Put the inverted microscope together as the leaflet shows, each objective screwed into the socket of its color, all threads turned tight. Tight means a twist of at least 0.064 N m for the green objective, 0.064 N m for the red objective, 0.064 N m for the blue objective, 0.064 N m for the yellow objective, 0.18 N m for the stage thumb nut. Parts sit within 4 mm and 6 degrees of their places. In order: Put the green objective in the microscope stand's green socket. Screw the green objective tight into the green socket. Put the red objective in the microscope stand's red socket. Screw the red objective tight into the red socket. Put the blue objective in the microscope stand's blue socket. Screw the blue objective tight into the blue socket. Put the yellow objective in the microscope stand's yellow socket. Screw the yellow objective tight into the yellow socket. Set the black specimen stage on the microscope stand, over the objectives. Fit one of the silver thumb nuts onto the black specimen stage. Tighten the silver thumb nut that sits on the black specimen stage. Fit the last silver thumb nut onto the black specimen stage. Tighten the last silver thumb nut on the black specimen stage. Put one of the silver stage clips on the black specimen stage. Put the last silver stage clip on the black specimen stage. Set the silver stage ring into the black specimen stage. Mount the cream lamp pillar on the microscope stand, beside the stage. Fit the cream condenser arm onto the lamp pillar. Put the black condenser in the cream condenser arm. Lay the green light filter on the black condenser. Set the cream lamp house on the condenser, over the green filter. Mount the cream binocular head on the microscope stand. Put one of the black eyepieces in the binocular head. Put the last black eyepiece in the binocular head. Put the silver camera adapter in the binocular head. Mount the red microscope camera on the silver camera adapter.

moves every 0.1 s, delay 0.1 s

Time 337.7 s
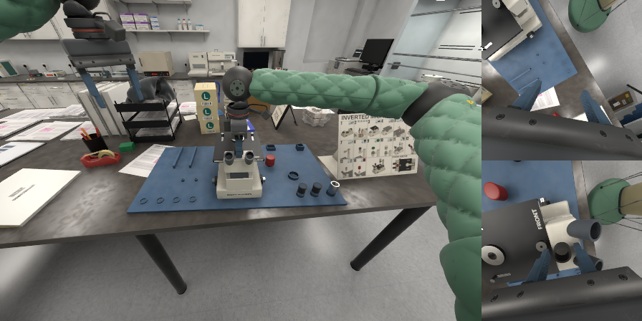C537 R498579366500600499504499400046e622533349 L423533356500600500433500426076e324521291 E499536

R501482498
R502474499
R508471499
R516473498500500500506e510489492
R530483497
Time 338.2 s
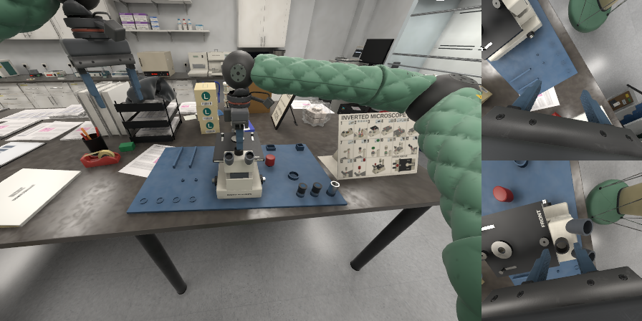C537 R499570366500600499504499400046e623528347 L423533355500600500433500426076e324521291 E499536

R542494497
R550510496
R552523496e543522475
R550534496e541525474
R545540496e537528475
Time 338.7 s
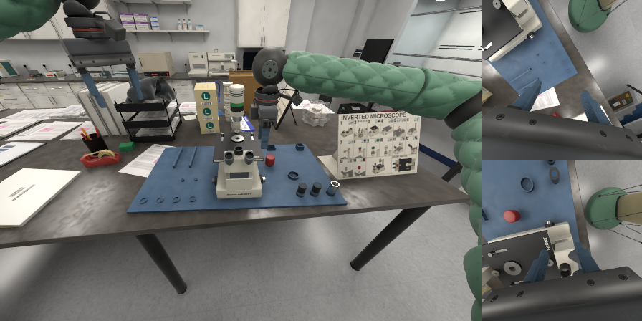C537 R523572365500600499504499400052e646534333 L423533356500600500433500426076e323520292 E499536

R543544496e534528474
R544544497
R546545497
R545544496
R542541496
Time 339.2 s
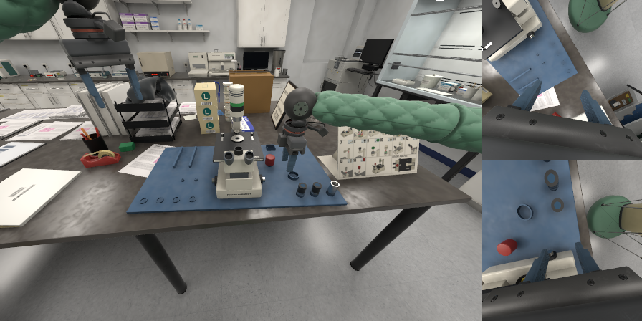C537 R544594364500600499504499400052e662546319 L423533356500600500433500426076e323521291 E499536

R537535497e521517473
R528527497e514511480
R518518498
R508508499
R503501500
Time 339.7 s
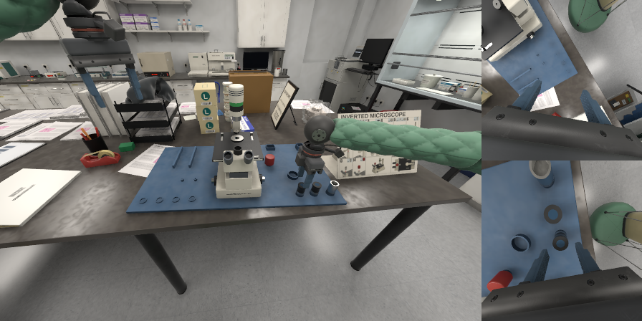C537 R561612363500600499504499400052e673554304 L423532356500600500433500426076e323520292 E499536

R500499499
R500499499501500500500
hold
hold
hold
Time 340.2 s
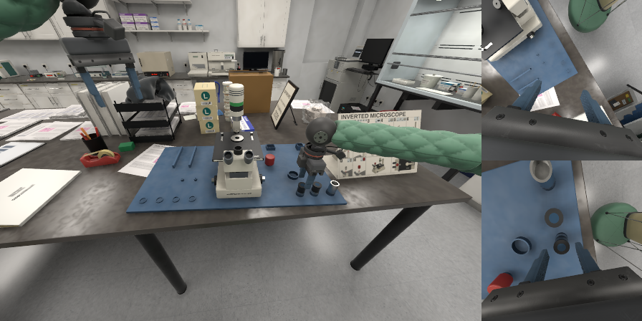C537 R562612363500600500504500400052e673554304 L423532356500600500433500426076e323521292 E499536

hold
R499498499
R498498499
hold
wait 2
R501502499
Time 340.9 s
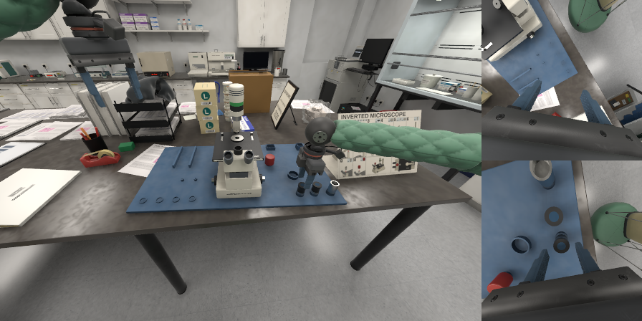C537 R561612363500600500504500400052e673554304 L423532356500600500433500426076e323521292 E499536

R501505499
R500510499
R500514499
R500516499
R500515499
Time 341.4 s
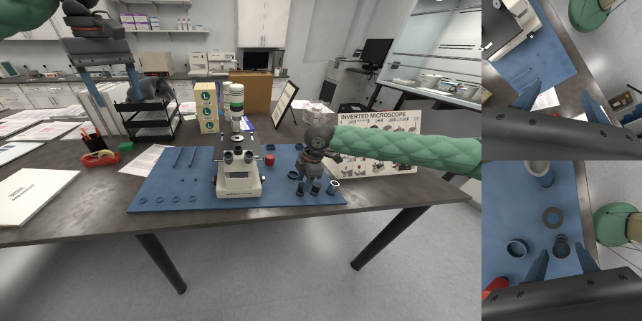C537 R561617363500600500504500400052e673556304 L423532356500600500433500426076e323521292 E499536

R500512499
R500508499500500500460
R500503499500500500460
R500500499500500500460
R500499499500500500467
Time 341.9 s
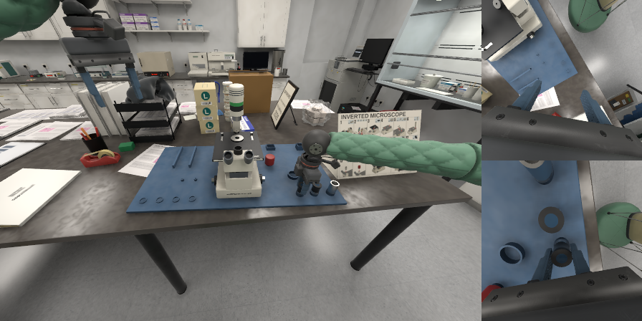C537 R561623363500600500504500400033e673558305 L423532356500600500433500426076e323521292 E499536

R500498499
R500495498
R500490498
R498482499501500500500e498492504
R495474498502500500500e496490506
R488465497503500500500e493486510
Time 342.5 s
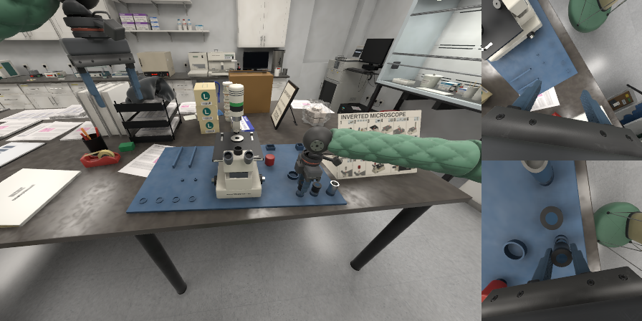C537 R560617362500600501504501400033e673556305 L423533356500600500433500426076e323521292 E499536

R480460495505500500500
R470455493507500500500
R463453491509500500500
R460453490509500500500
R460453490509500501500e474475529
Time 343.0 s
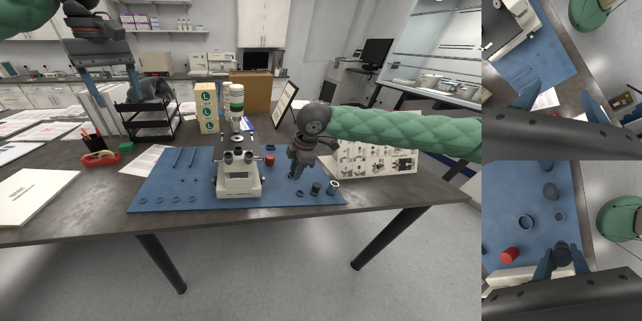C537 R547596360500599513504513401033e667548312 L423533356500600500433500426076e323521292 E499536

R460452490510499501500e470471529
R461453490510500501500e469471528
R462454490509500501500e467472527
R460453490510500501500e463469527
R458460490511500501500e459471527
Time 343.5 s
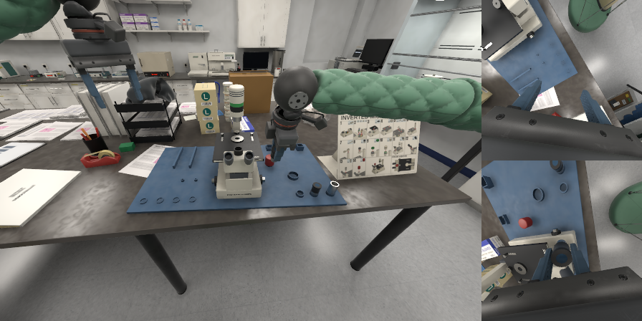C537 R525572355499595530504530405033e652532327 L423533356500600500433500426076e323521292 E499536

R454467488512500501500e454471528
R451481487512500500500e449475530
R450492487512499501500e445481529
R454502488512499501500
R464508490510500501500
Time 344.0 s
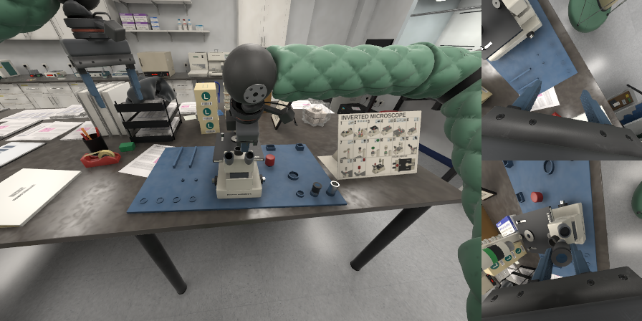C537 R497561349498585552504552415033e621514345 L423533356500600500433500426076e324521292 E499536

R478509493506500501500
R488508495503500501500
R497504497
R500501498
hold
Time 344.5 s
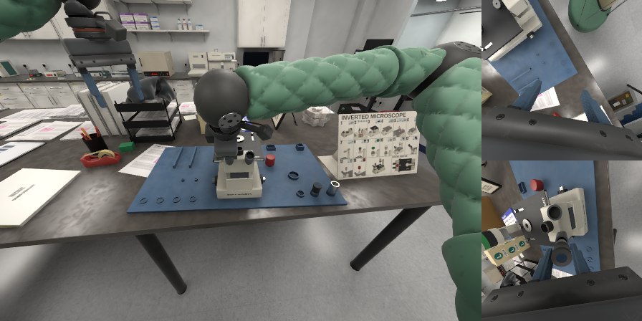C537 R490565347498582557504557418033e612514349 L424533356500600500433500426076e324520292 E499536

hold
hold
hold
R502498499
R503498498
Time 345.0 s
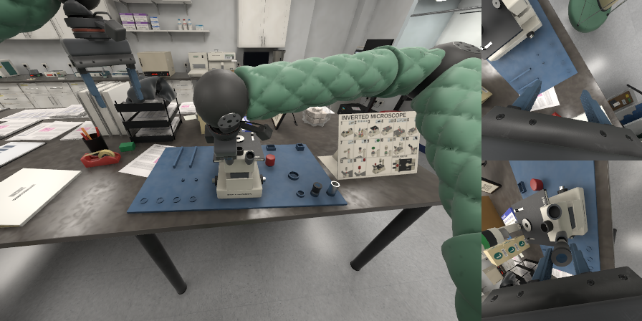C537 R490565347498582557504557418033e612514349 L423533356500600500433500426076e324521292 E499536

hold
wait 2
R501499499
R501500500
R501501500501500500500
R501502501
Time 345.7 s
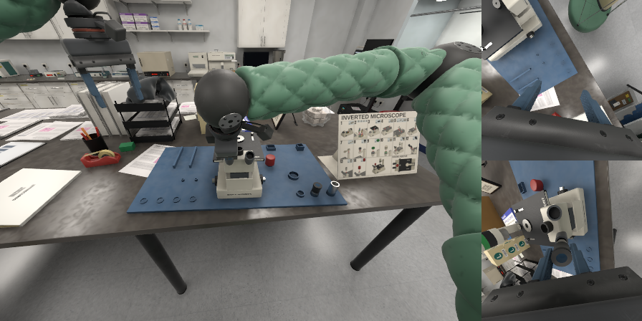C537 R491565347498582557504557418033e613515349 L423533356500600500433500426076e324521292 E499536

R500503502
R500504503
R501506504
R501508505
R501508505
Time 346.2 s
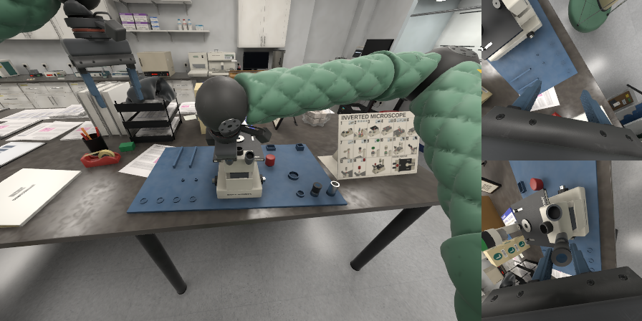C537 R490568349498582557504557418033e612516349 L423533356500600500433500426076e324521292 E499536

R501507504
R501505503
R501503502
hold
hold
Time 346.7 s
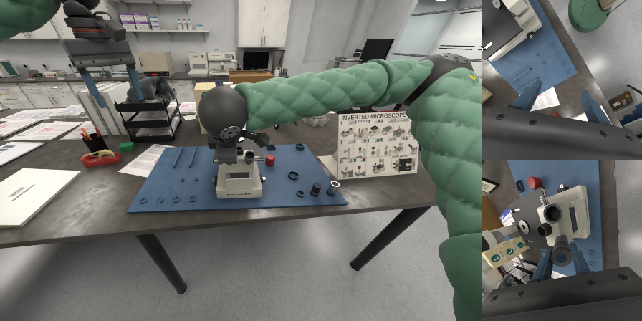C537 R490572352498582557504557418033e613519350 L423533356500600500433500426076e324521292 E499536

R501500499500500500519
hold
hold
hold
R501496498
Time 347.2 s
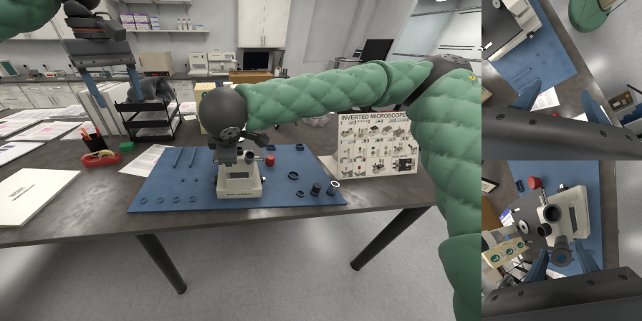C537 R490572352498582557504557418052e613520350 L423533356500600500433500426076e324521292 E499536

R501493495
R502489492
R504483488e502491496
R510481488498500500500e512491493
R520485490496500500500
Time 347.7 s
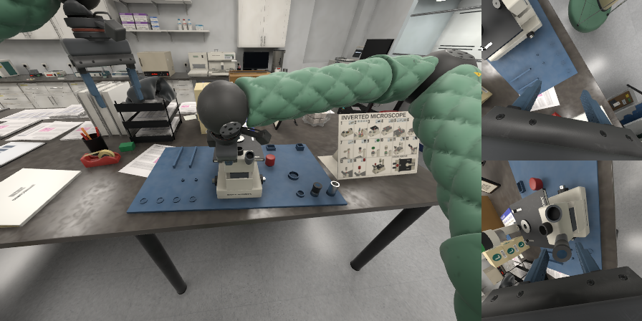C537 R491567348498582557504557418052e615515348 L423533356500600500433500426076e324520292 E499536

R534493496494500500500
R547504504491500500500
R554514509489500499500
R555521510489500499500
R553526510489500499500e555532467
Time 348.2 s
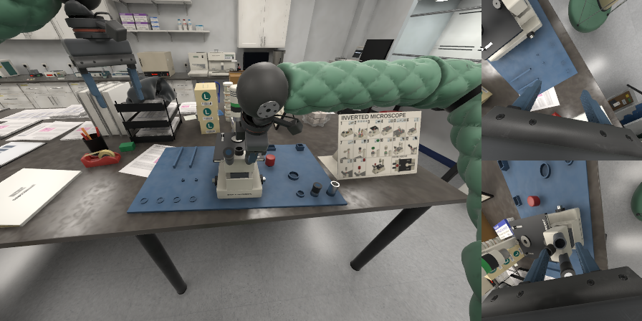C537 R510567349498589546504546411052e635522338 L424533356500600500433500426076e324520292 E499536

R552531510489500500500e550533464
R551533510490500499500e546533464
R552536509490500499500e542534463
R552536510490501499500e538530463
R551535510490501500500e531526464
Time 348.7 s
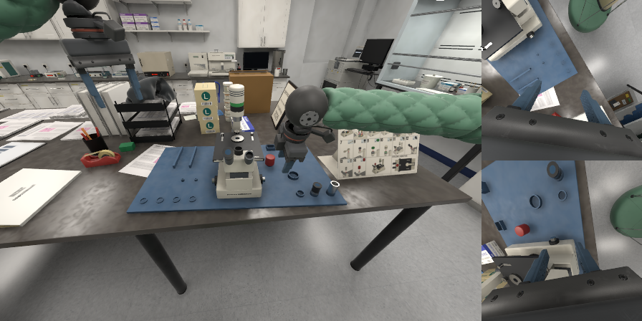C537 R537585355499596527505527404052e662539318 L423533356500600500433500426076e323521292 E499536

R551535510490500499500e528522465
R551535510490500499500
R550533509490500499500
R546531508491500499500
R536524507493500499500
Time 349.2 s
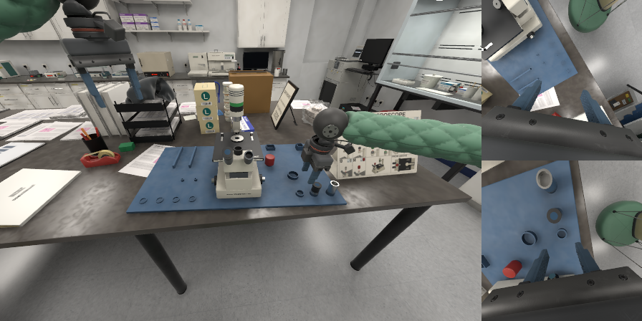C537 R564604361500600508505508400052e677551298 L423533356500600500433500426076e323521292 E499536

R526517505495500500500
R515509502497500500500
R506503500
hold
hold
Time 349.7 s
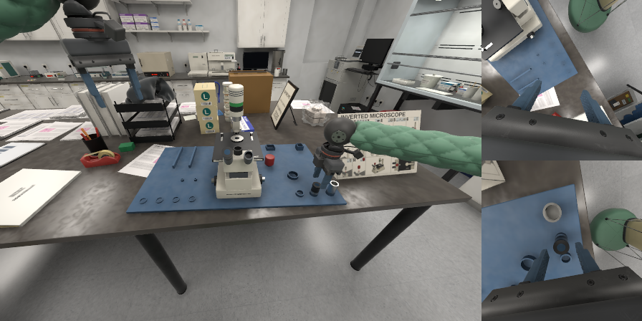C537 R577612363500600500505500400052e680554291 L423533356500600500433500426076e323521292 E499536

hold
hold
R499499499
R498498499
hold
hold
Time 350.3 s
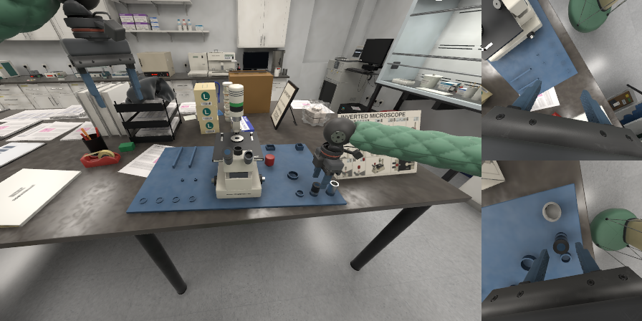C537 R576612363500600500505500400052e680554292 L423533356500600500433500426076e323521292 E499536

hold
R500502499
R500505500e496498506
R500510500e498501505
R499513500
R500516499
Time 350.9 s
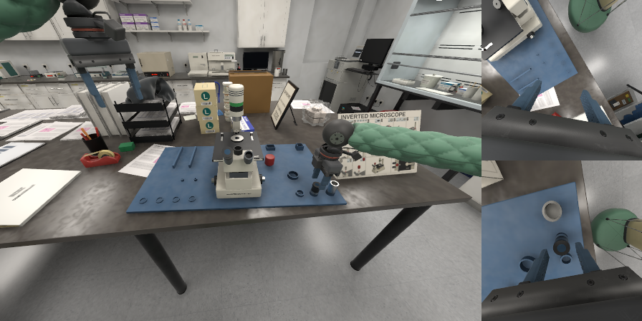C537 R576615363500600500505500400052e680554292 L423533356500600500433500426076e323521292 E499536

R500516499
R500512499
R500507499500500500460
R500503499500500500460
R499500499500500500460
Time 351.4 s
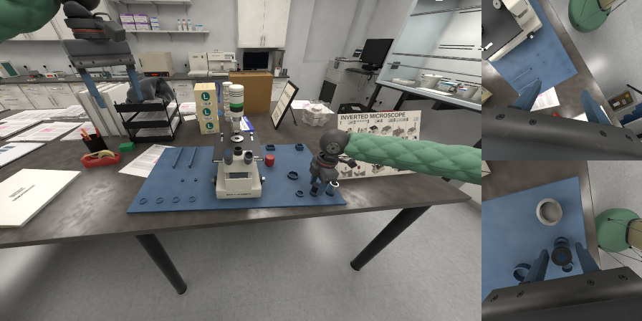C537 R576623363500600500505500400036e680557292 L423533356500600500433500426076e323521292 E499536

R499499499500500500490
R500498499500500500490
R500495499500500500490
R499490499
R497481498501500500500
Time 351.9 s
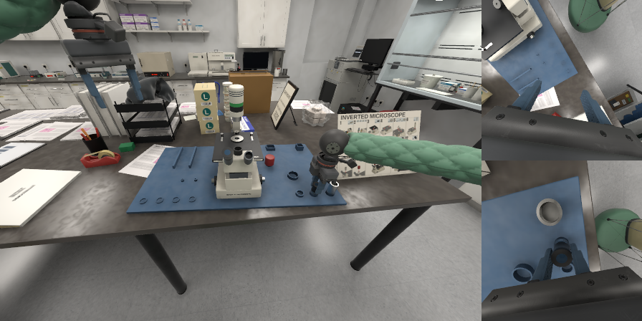C537 R576622363500600499505499400033e680557292 L423533356500600500433500426076e323521292 E499536

R492473497502500500500
R483466495505500500500e494489511
R472460493507500500500e491485517
R463459491509500500500e485485525
R455459489511500500500e481486531
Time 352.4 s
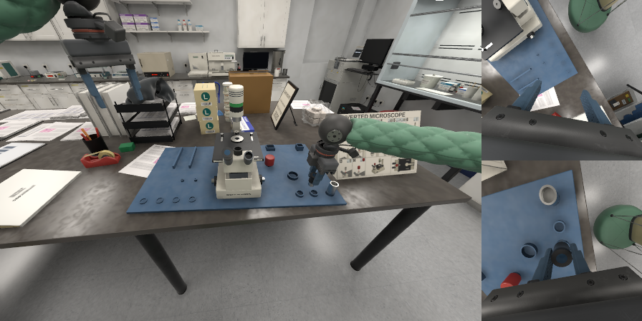C537 R567606362500600508505508400033e678552295 L423533356500600500433500426076e323520292 E499536

R451457488512500501500e478481534
R452460488512500501500e474481536
R450457488512500501500e470476539
R451458488512500501500
R452458488512500501500
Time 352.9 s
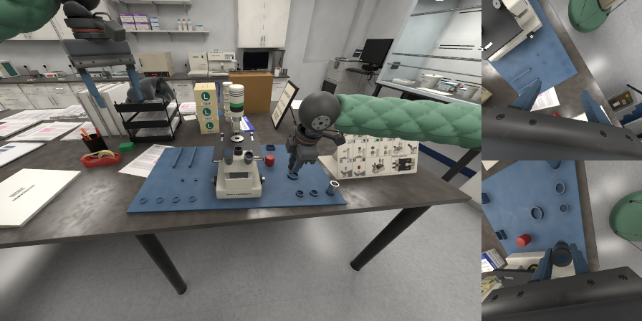C537 R542584356499596530504530405033e667541312 L423533356500600500433500426076e323521292 E499536

R451458487512500501500
R451462487512500501500e454468537
R453466488512500501500
R457476488511499501500
R465489490509499501500
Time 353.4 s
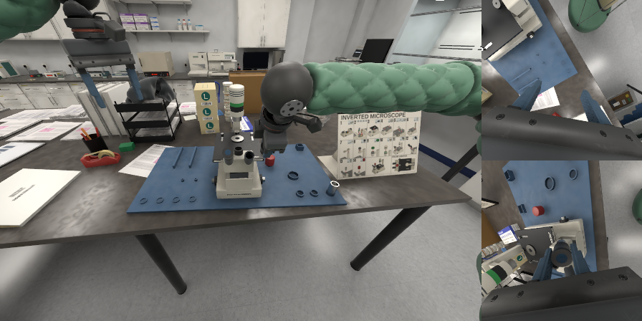C537 R516565350498586550504550414033e644523332 L423533356500600500433500426076e323521292 E499536

R477498493507500501500
R487503495
R496503497501500500500
hold
hold
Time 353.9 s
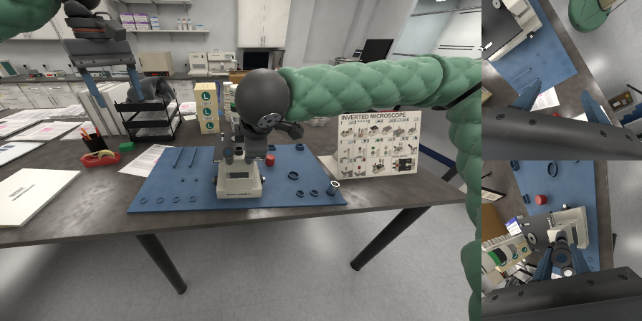C537 R506565348498582557504557418033e631519340 L423533356500600500433500426076e324520292 E499536

hold
hold
hold
R502499499
R503499499
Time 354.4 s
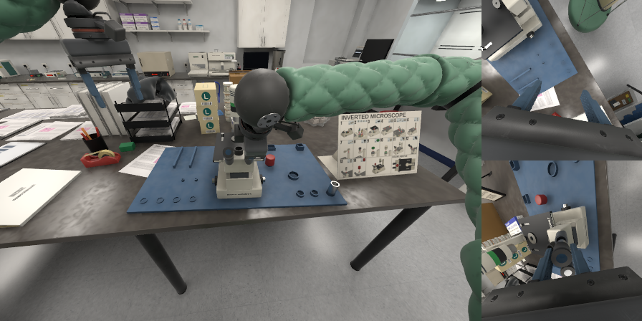C537 R506565348498582557504557418033e630519341 L423533356500600500433500426076e324521292 E499536

hold
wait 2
R501499499
R501500500
R501501500
R501502501
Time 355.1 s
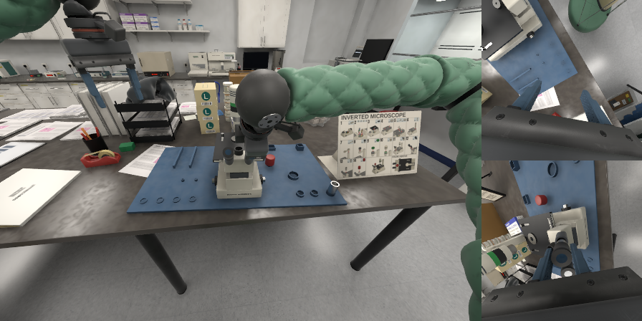C537 R507565348498582557504557418033e631519341 L423533356500600500433500426076e324521292 E499536

R501504502
R501505503
R501506504
R501507505
R501507505e502507501
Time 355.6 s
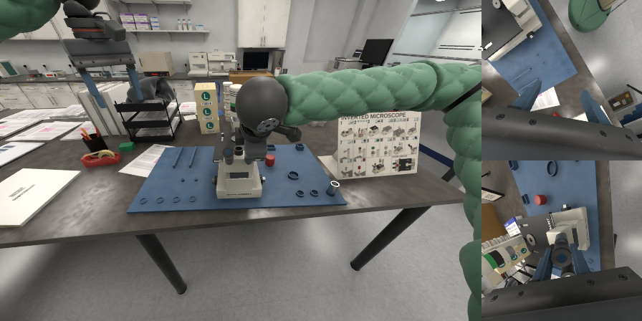C537 R507568350498582557504557418033e631522341 L423533356500600500433500426076e324521292 E499536

R501507504
R500505503
R501503502
hold
hold
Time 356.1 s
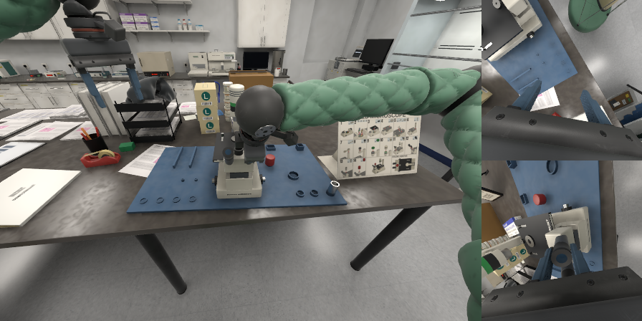C537 R506572353498582557504557418033e631523341 L423533356500600500433500426076e324521292 E499536

hold
R501500499500500500519
hold
hold
hold
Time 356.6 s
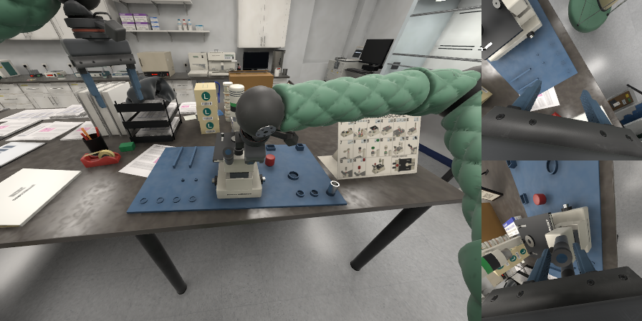C537 R507572353498582557504557418052e631524341 L423533356500600500433500426076e324521292 E499536

hold
R501495496
R501492494
R503486490
R506482487
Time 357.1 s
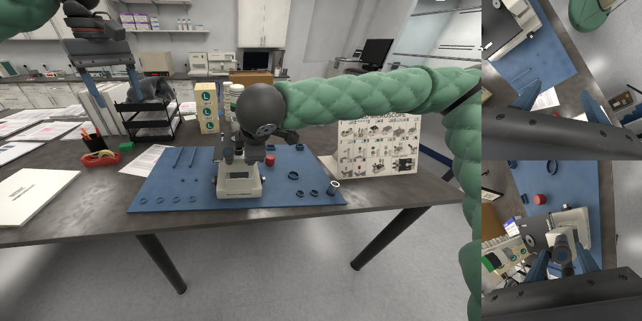C537 R507570351498582557504557418052e631523341 L423533356500600500433500426076e324521292 E499536

R515484489498500500500
R525489493495500500500
R538502500492500500500
R548514506490500500500e551526467
R554525509490500500500e553532461
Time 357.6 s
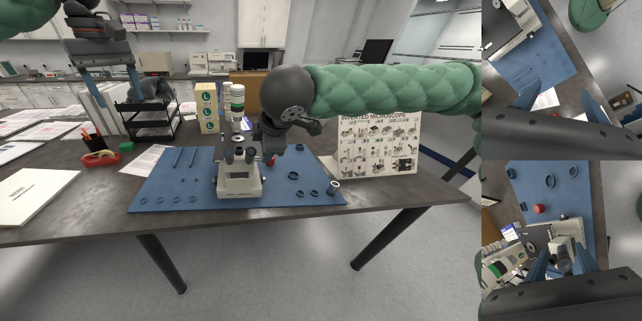C537 R519567349498587550504550413052e643523333 L423533356500600500433500426076e324521292 E499536

R554529510490500499500e549533460
R553532510489500499500e542534460
R552531510489500499500e540530458
R553532510490501499500e537528457
R553531510490501499500e530525460
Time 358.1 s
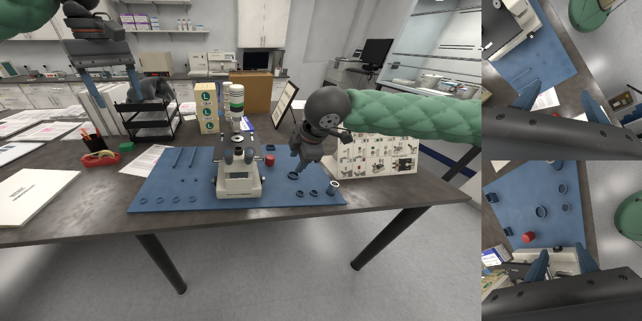C537 R550585355499595530505530405052e672542305 L423533356500600500433500426076e323521292 E499536

R554531510490500499500e526523461
R553530510490500500500e522518463
R552531510489500500500e516515469
R552531510490500499500e513514473
R549529509491500499500e509511478
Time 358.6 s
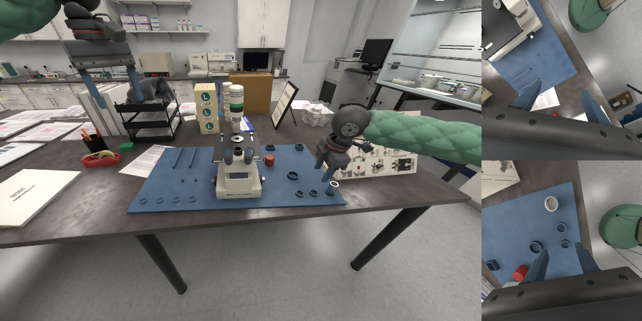C537 R576601360499599512505512401052e682550288 L423533356500600500433500426076e323521292 E499536

R543524508492501499500
R532517506494501499500
R521511504496500499500
R510505501
R503500500
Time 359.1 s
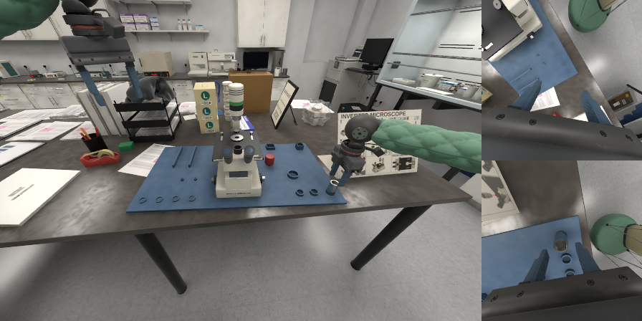C537 R594611364500600500505500400052e686553278 L423532356500600500433500426076e323520292 E499536

R499498499500500500500
hold
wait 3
R499498499
R498497499
hold
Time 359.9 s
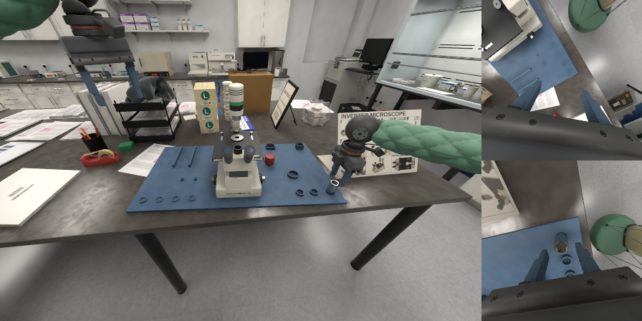C537 R594611364500600500505500400052e686553277 L423532356500600500433500426076e323520292 E499536

hold
R499499499
hold
R500500499
R500503499
R499507499
R499512500
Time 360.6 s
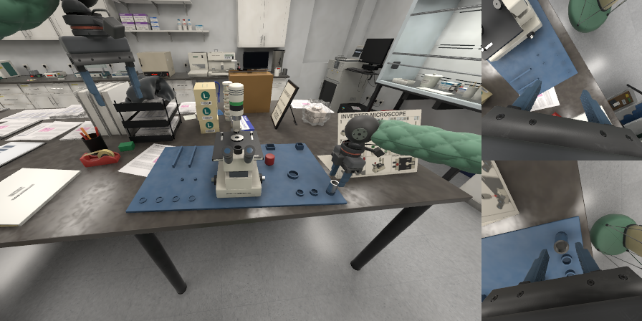C537 R594611364500600500505500400052e686553278 L423532356500600500433500426076e323520292 E499536

R499516500
R500518499
R500515499
R499511499
R499506498500500500460
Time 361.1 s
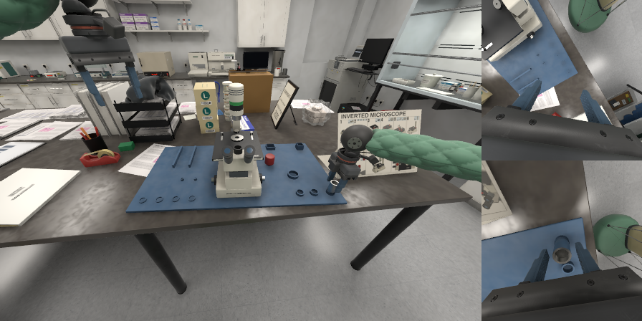C537 R593620364500600500505500400052e686556278 L423532356500600500433500426076e323520292 E499536

R500501498500500500460
R500499499500500500460
R499498499500500499465
hold
hold
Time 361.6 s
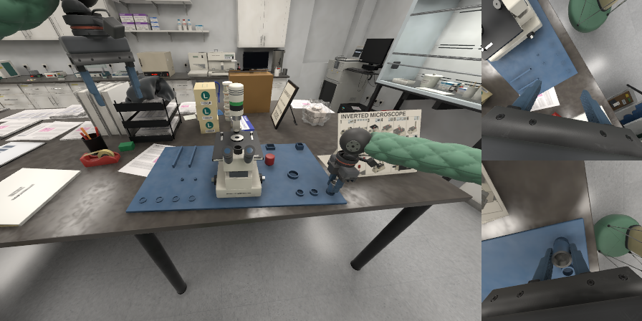C537 R593622364500600500505500400032e686556279 L423532356500600500433500426076e323520292 E499536

R500497499
R500493499
R498487499
R496480499
R489473500
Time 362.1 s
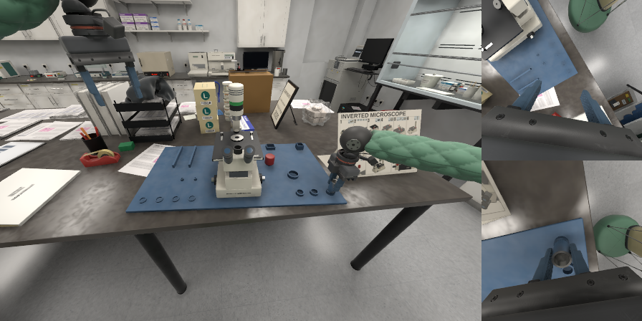C537 R593618364501600500505500400032e686555279 L423532356500600500433500426076e323520292 E499536

R479467500e492489520
R468465500
R459465500500500500500
R451465500
R450466499
